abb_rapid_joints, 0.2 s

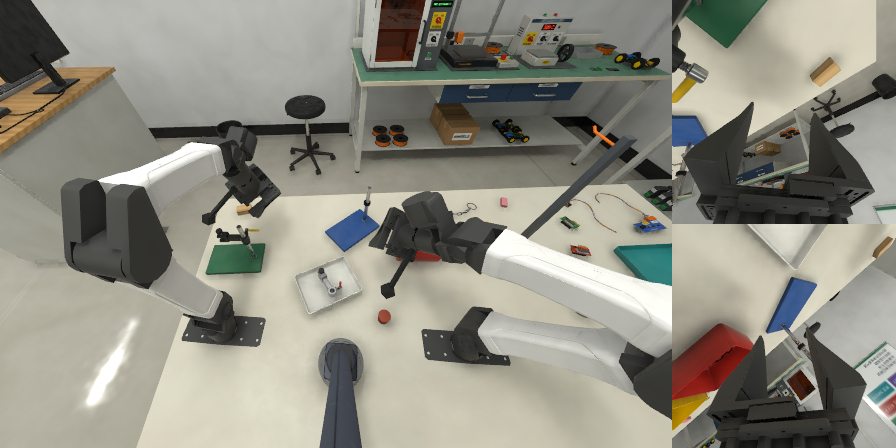R joints 45 -32 140 27 98 54, 256 -88 117, 59 39 -70, 3 86 51, 55. L joints 6 -4 111 50 91 -38, 378 295 116, 40 -3 -92, 64 72 26, 75. Camera -85 5 639, 62 4 -78, 7 -100 0
T_ROB_R: MoveAbsJ [44.9,-31.8,139.8,27.1,98.1,53.7], vmax, fine, tool0;
T_ROB_R: g_MoveTo 55.0;
T_ROB_L: MoveAbsJ [6.3,-4.3,111.4,49.6,91.0,-38.0], vmax, fine, tool0;
T_ROB_L: g_MoveTo 75.0;

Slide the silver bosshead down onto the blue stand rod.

T_ROB_R: MoveAbsJ [53.3,-26.9,137.8,25.4,104.0,51.1], vmax, fine, tool0;
